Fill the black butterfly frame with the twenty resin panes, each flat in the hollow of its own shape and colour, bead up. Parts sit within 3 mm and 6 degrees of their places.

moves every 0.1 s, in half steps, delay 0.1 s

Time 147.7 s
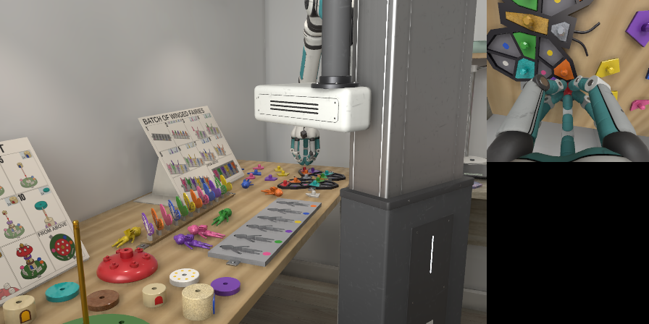C512 R558585662500600500464500593016t500484645i515495645m509512645r490512645l485495645e561447593

R496498411500574500500m501502501r499502501
R496498411500574500500l499500501
R496498411498574500500i501500501
R496498411498574500500
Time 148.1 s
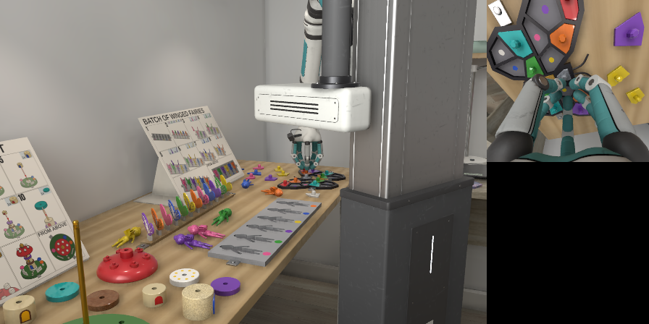C512 R557585642500600501520499598021t500481646i517494646m511515646r489515646l483494646e560436587

R496498411500574500500
R497498413500574500500
R497498413498574500500
R498500412498574500500
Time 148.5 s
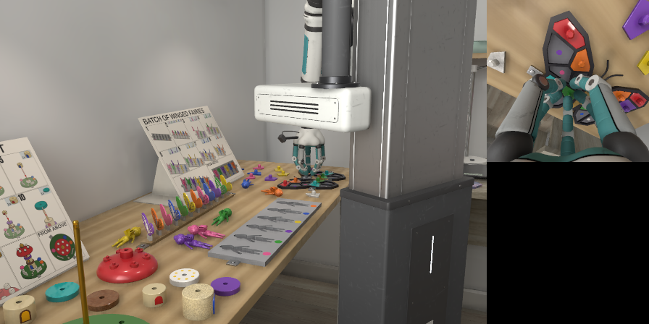C512 R556585623500600501570499572021t500481646i518494647m511515646r489515647l482494647e559428582

R498500410500574500500
R496498411500574500500
R497498415500572500500
R498498427500562500500
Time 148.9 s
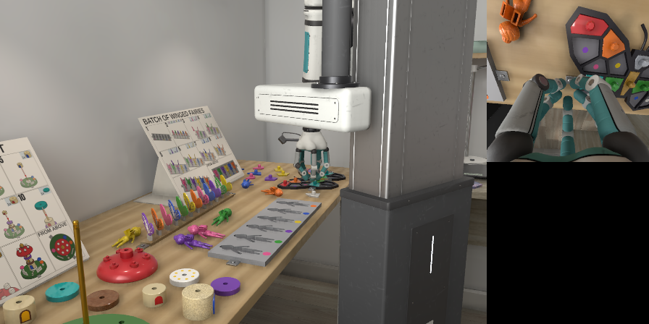C512 R555585603500600500597500523021t500481646i518494647m511515646r489515647l482494647e557423578

R497498441500550500500
R499498461500532500500
R501498479500518500500
R502498491
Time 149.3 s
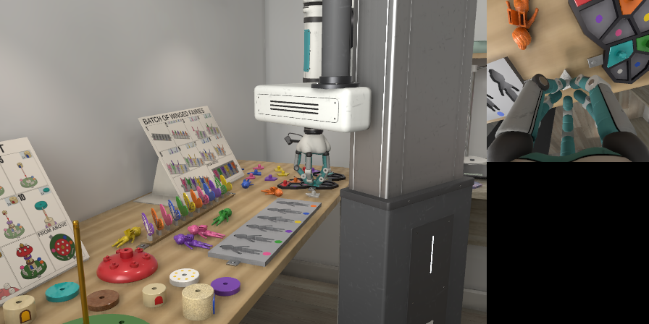C512 R554585590500600500599500485021t500481646i518494647m511515646r489515647l482494647e556421576

hold
hold
hold
R500500498
R502508498
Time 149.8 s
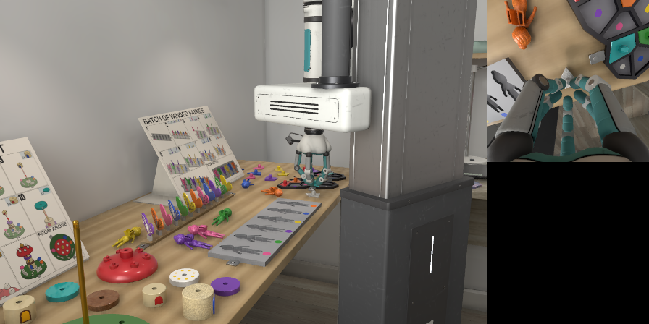C512 R554585589500600500598500482021t500481646i518494647m511515646r489515647l482494647e556421576

R504520499
R504528499
R502530500500500500500
R502524500t500503500i496501500m498497500r502497500l503501500
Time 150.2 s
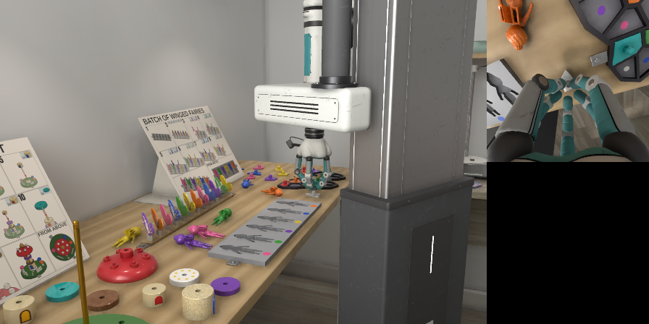C512 R554589589500600500598500482021t500481646i518494647m511515646r489515647l482494647e556425579

R502516500t500505500i494502500m497496500r503496500l505501500
R502508498m497496500r503496500
Rt500505500i495502499m497496500r503496500l505502500
R500502498t500503498i494502497m497495497r503495497l505502497
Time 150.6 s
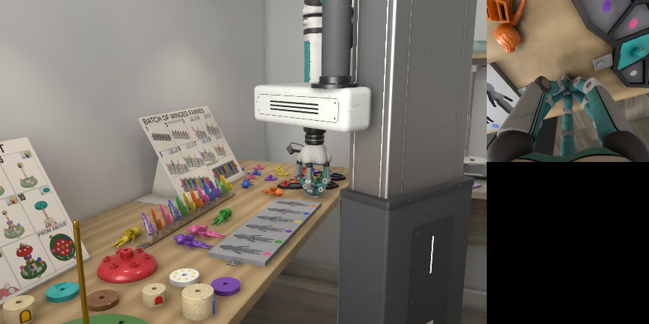C512 R555593590500600500598500482013t500486646i513496647m508512647r491512647l486495647e556428582

Rt500504497i492502495m496494495r504494495l508503495
hold
Rt500504497i493502496r505495496
R502486502500496500500t500505498i492503496m496494496r505494496l507502496
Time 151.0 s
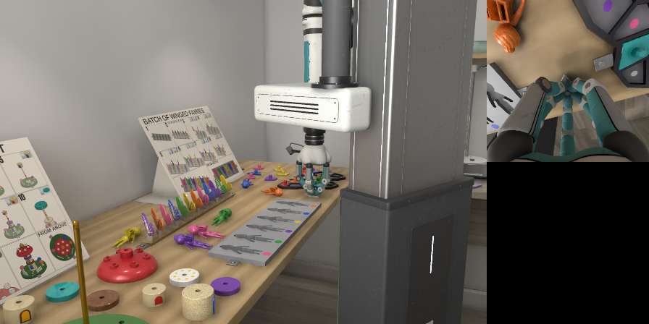C512 R554593590500600500598500482009t500487645i512496646m507510645r492510646l488496646e556429582

R505462505500490500500t500506497i491503495m495493495r506493495l508502495
R509452514500476500500i489504494m494492495r506492495l509502495
R517462529500458500500t500507496i488504493m494490494r507491494l510503494
R524478542500444500500t500508496i487504492m493490493r508490493l511503494
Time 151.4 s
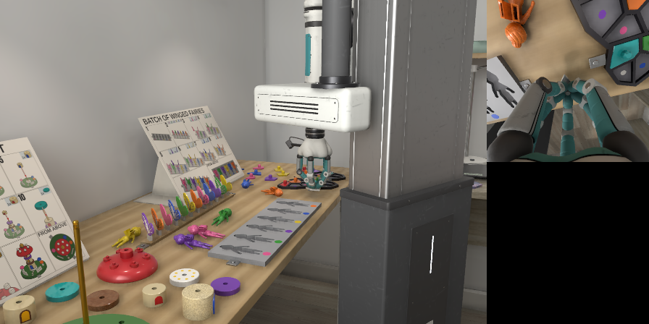C512 R555587591500600500600500492009t500488645i512496646m507510645r493510645l488496645e557423578

R528492549500432500500t500509495i486505491m493489492r509489492l513503493
R528498553500426500500i485505490m492488491r509488491l514504492
R528500553500426500500t500510494i484506490m491487491l515504491
R528498553500426500500t500511493i483506489m491487490r510487490l515504490
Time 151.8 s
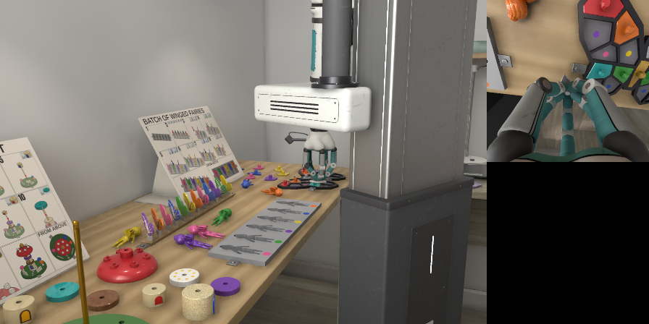C512 R561584602500600500592500540008t500488645i511496646m507510645r493510645l488496645e562422578

R528498553500424500500t500512493i482506488m490486489r511486489l516505489
R528498553500424500500t500512492i481507487m489485488r512485488l517505488
R528498553500424500500t500513492i480507486m489484487r512484487l518505488
R528498553502424500500t500514491i479507485m488483486r513483486l519505487
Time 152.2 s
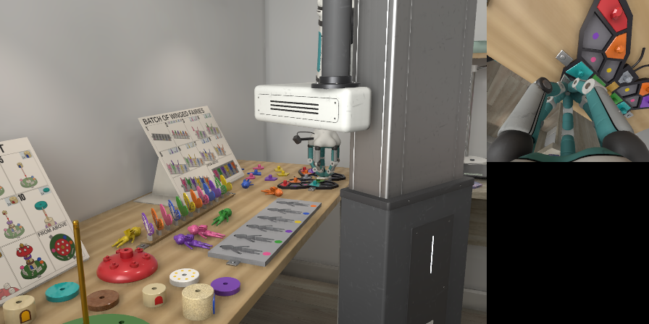C512 R567584614500600500555501583008t500488645i511497645m507510645r493510645l489496645e567425580

R528498553502426500500
R528498553502426498500
R528500551500424498500
R528498553500424500500
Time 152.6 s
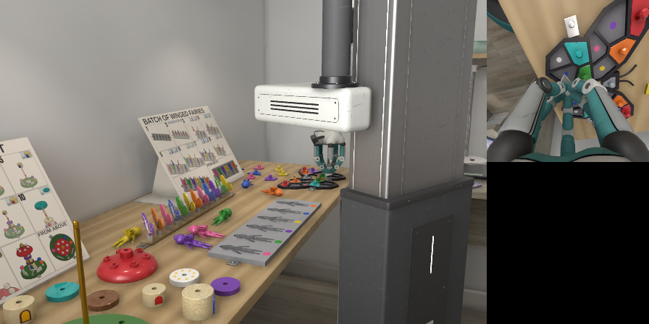C512 R573584626500600500501500600007t500488645i511497645m507510645r493509645l489496645e570429583

R528498553500426500500
R527498553502426500500
R528500551502424500500
R525500548500430500500
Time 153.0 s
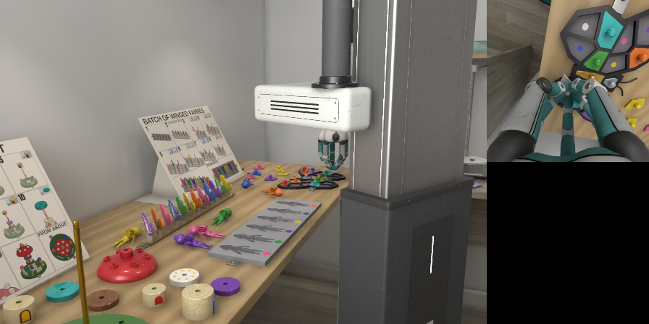C512 R580584638500600500446500584007t500488645i511497645m507509645r493509645l489496645e573434586

R521504540500442500500
R515510529502458500500
R510520516502474500500
R506522507500486500500
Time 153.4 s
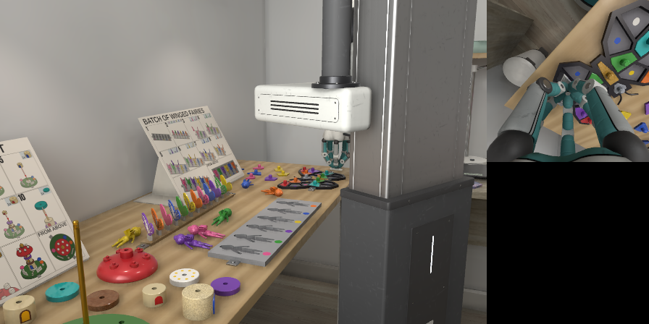C512 R585586648500600500415500552007t500488645i511497645m507509645r493509645l489496645e576440589

R502516502
R500508498
R500502498502500500500
hold
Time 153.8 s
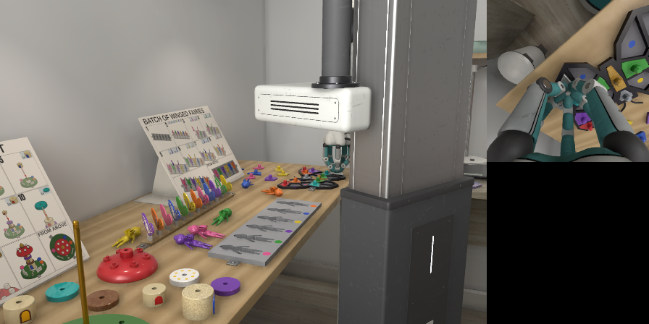C512 R585590649500600500412500547007t500488645i511497645m507509645r493509645l489496645e577444590

hold
R499500496500506500500
R499502496500512500500t500510494i484506489m491487490r510487490l514504491
R501504496t500504498i494502497m497495497r504496497l505501497
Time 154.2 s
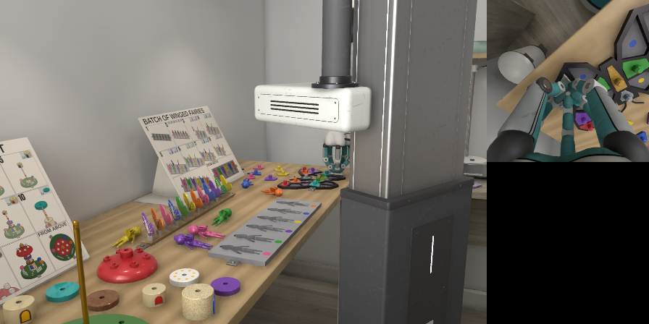C512 R585590649500600500412500548007t500488645i511497645m507509645r493509645l489496645e577444590

R502506498500504500500t500499500i501500500m500501500r500501500l499500500
R500504498
Rm500500499r500500499
Rt500499499i500500499m500500499r500500499l500500499
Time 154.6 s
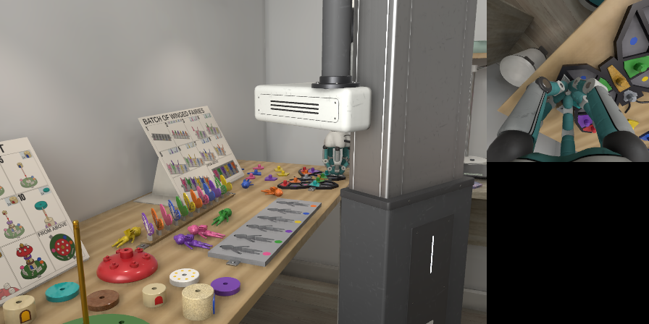C512 R585592649500600500415500552011t500486646i513496646m508511646r492511646l487496646e577445591

Rt500498499i501499499m501501499r499501499l499499499
R500494498t500499500
R500474498t500498500i502499500m501501500r499502500l498499500
R503454493t500499500
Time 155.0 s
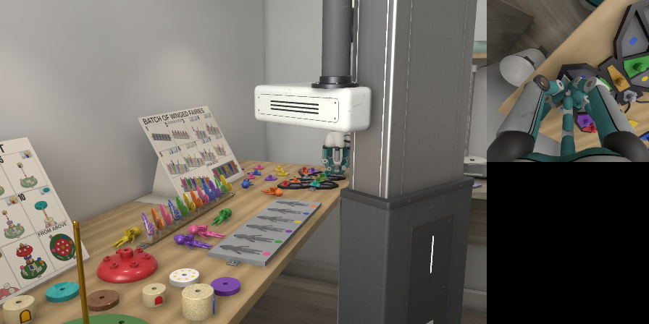C512 R585591649500600500415500552013t500485645i514495645m508512645r491512645l486495645e577445591

R516452472500504500500t500498501i503499501m502502501r499502501l498499501
R531456448500510500500t500498501i503499501m502502501r498502501l498499501
R546446424500516500500t500498501m502502501r498502501l498500501
R557432409500520500500t500498501m501502501l498500501
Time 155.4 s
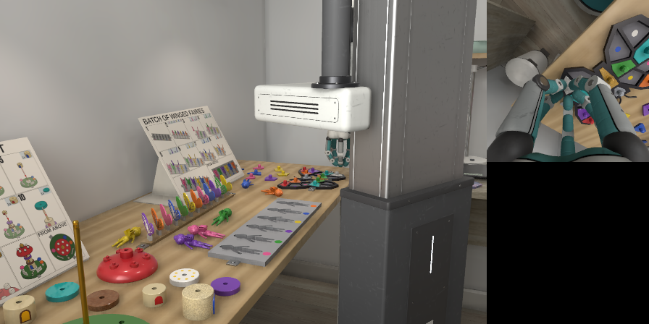C512 R590580641500600500417500556018t500483646i517494646m510514645r490514646l484494646e580431583

R560428402500520500500r499501501
R559428400498520500500m501501501
R559426400498522498500
R558426405498520498500
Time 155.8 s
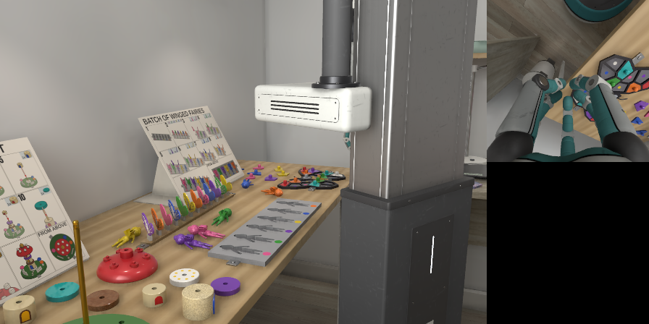C512 R602567622500600501426499567021t500481647i517494646m511515646r489515646l483494646e585418570

R551426417498516500500
R540432433498514500500
R525458457498510498500
R514484478
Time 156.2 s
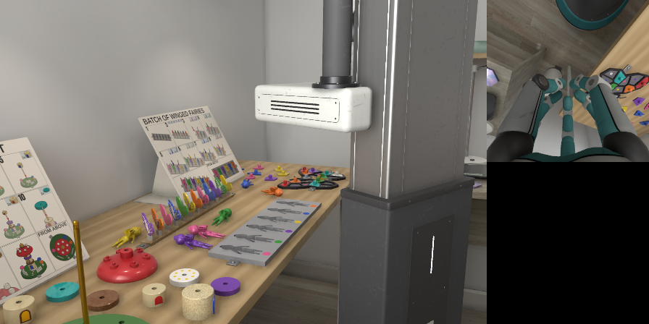C512 R613551604500600501436499576022t500481647i517494646m511515647r489515647l483494646e586405552

R506498492
R502500498
R500500500500500500500
R500498500
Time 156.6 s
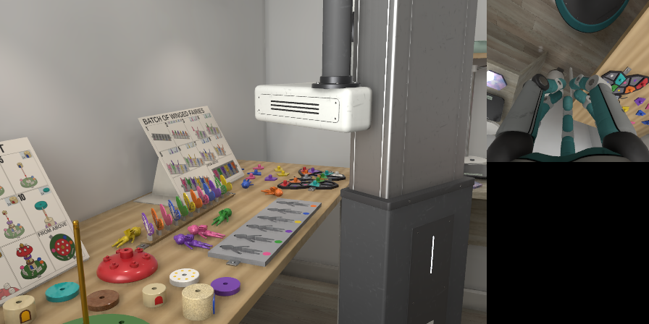C512 R614549601500600500437500578022t500481647i517494646m511515647r489515647l483494646e586403550

Rt500499500i501500501l499499501
Rt500490504i514496505m506508504r494508504l487496505
Rt500467507i542487507m519527507r481527507l453485507
Rt500450504i574476495m532545503r470542504l432478498
Rt500447498i573476485m534547497r468544498l424475481
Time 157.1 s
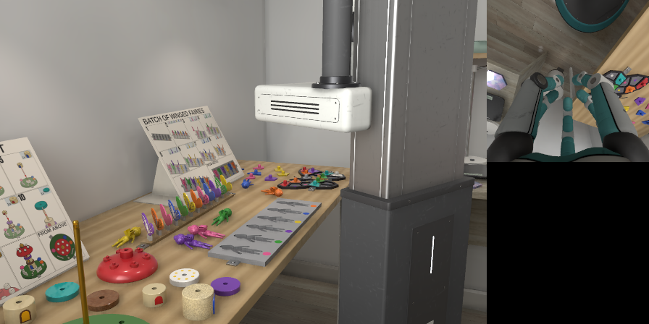C512 R615549601500600500437500578044t500469651i531490651m517524651r483524651l468490652e586403549

Rt500461494i551483481m525535493r474535493l445482476
Rt500476494i525492486
Ri511496492l486496490
Ri509497492l494498495
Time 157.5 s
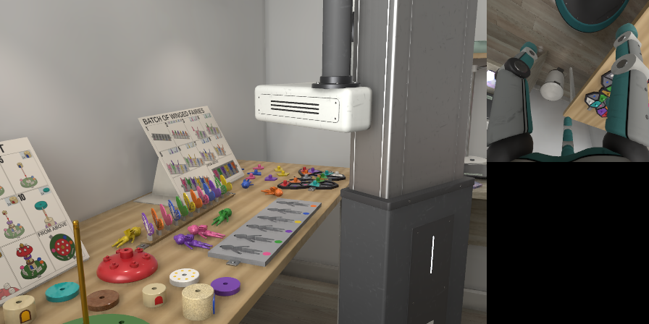C512 R615549601500600500437500578156t500414648i603466637m551570648r449569648l393465634e586403550

Rt500499499
Rt500501500 B501499503
Ri503499498 B505496512
B512491526
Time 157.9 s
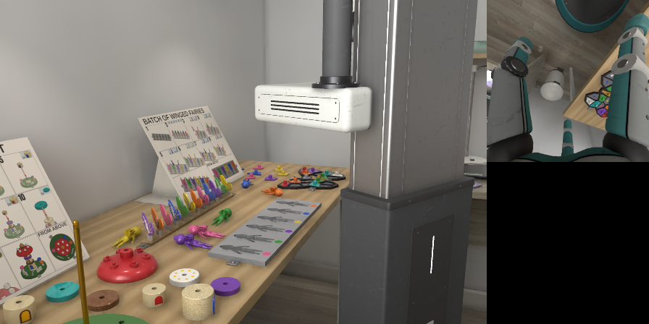C512 R614549601500600500437500577158t500410646i609465633m552573647r447572647l387463629e586403550

Ri504499496 B518487539
B523483551
B528481561
B531479568
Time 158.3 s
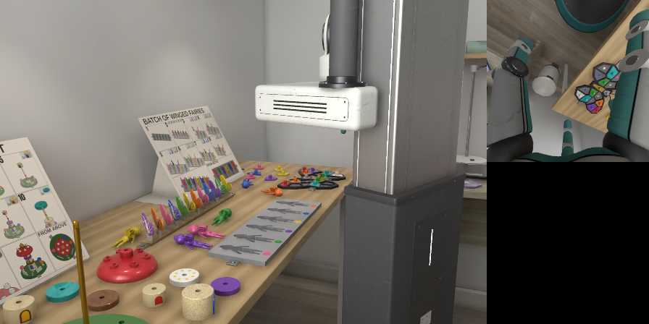C512 R602549614500600500428500570158t500410647i612464630m552573647r447572647l387463629e580403560

B532478571
B532477571
B531478568
B529480563
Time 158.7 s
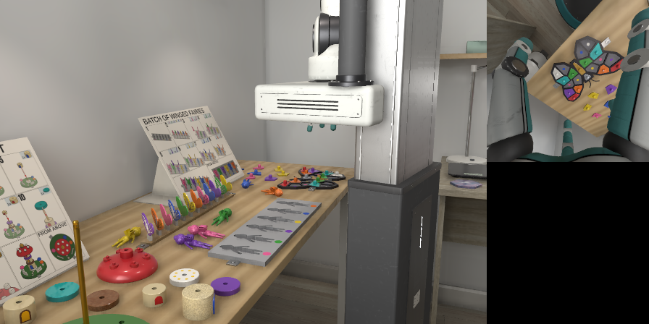C512 R576549635500600500415500553158t500410647i613463629m552573647r447572647l387463629e566403577

B525483555
B520486544
B514490531
B507495516
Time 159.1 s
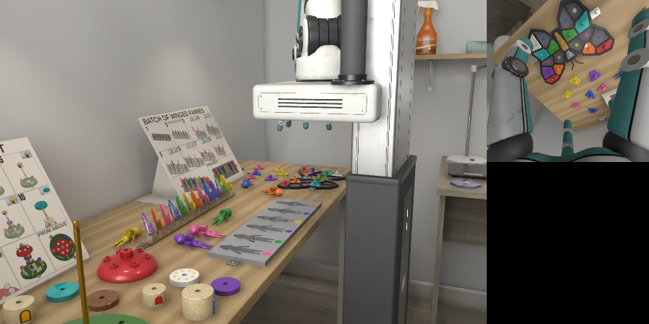C512 R551549649500600500407500537158t500410647i613463629m552573647r447572647l387463629e551403590

hold
hold
hold
hold
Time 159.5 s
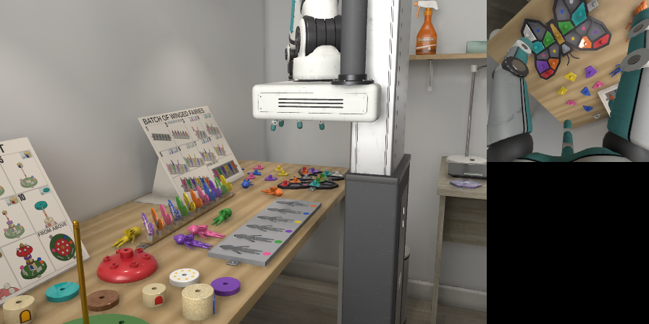C512 R549549649500600500406500535158t500410647i613463629m552573647r447572647l387463629e550403590

hold
hold
hold
R494502499500494500500t500504500m498497500r502497500
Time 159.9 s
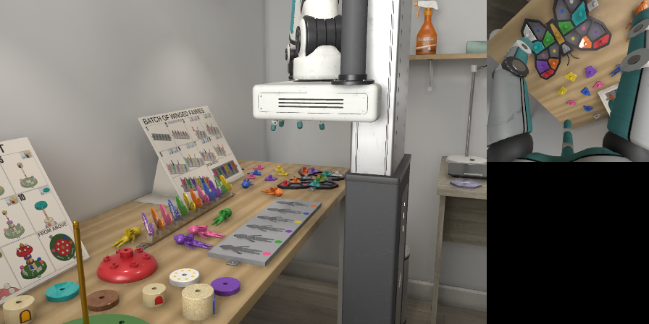C512 R549549649500600500406500535158t500410647i613463629m552573647r447572647l387463629e550403590

R485506499500488500500t500507500m496494500r504495500
R476512501500484500500t500510500m495492500r506492500
R472514502500480500500t500510500m494492500r506492500
R470514503500478500500t500509500m494492500r506492500
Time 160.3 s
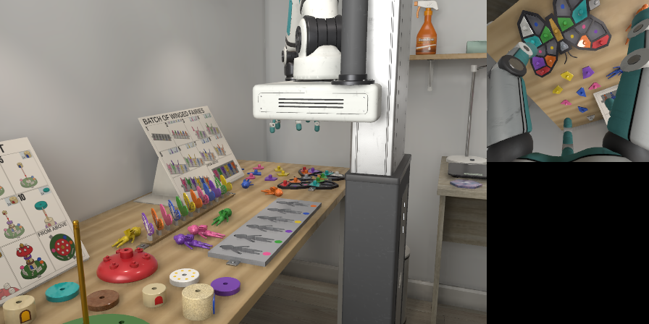C512 R545551649500600500403500526146t500419647i613463629m548565647r452565647l387463629e549404592

R469514501500478502500t500507500m494492500r506492500
R469516501500480502500t500505500m494491500r507491500
R469516501500480500500t500505500m494491500r507491500
R469516501500478500500t500506500m494491500r506491500
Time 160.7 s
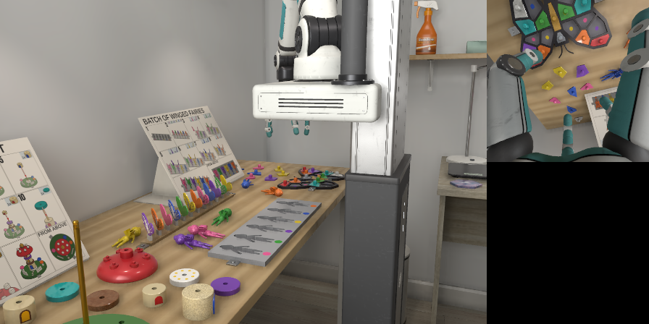C512 R538555650500600500400500510123t500428647i613463629m540555647r460555647l387463629e545407595

R469514501502478500500t500507500m494491500r506491500
R469514501502478500500t500508500m493491500r507491500
R471514500500478500500t500508500m493491500r507491500
R472514502500478502500t500508500m493491500r507491500
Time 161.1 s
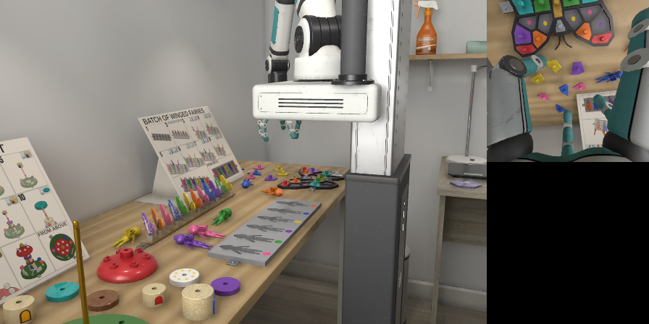C512 R531559651501600500400501492100t500437647i613463629m533545647r467545647l387463629e541409598

R472516502500478502500t500508500m493491500r507491500
R469516501500478500500t500508500m493490500r507490500
R469514501500480500500t500509500m493490500r507490500
R469514501500480500500t500510500m493490500r507490500
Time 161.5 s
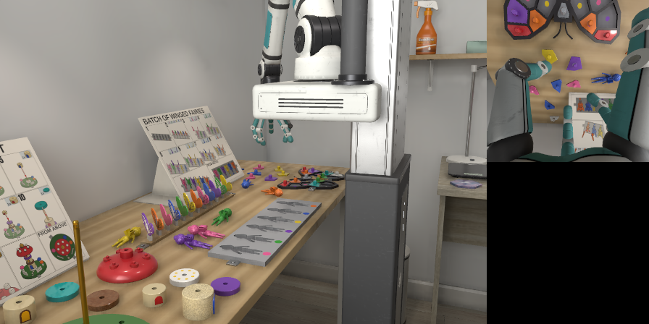C512 R524562651500600500403500475075t500447647i613463629m525534647r476534647l387463629e537412600

R471514500500478502500t500511500m493490500r507490500
R471514500500478502500t500512499m493490499r507490499
R471514500500478500500t500512499m493490499r507490499
R469514501500478500500t500511500m496495500r504495500
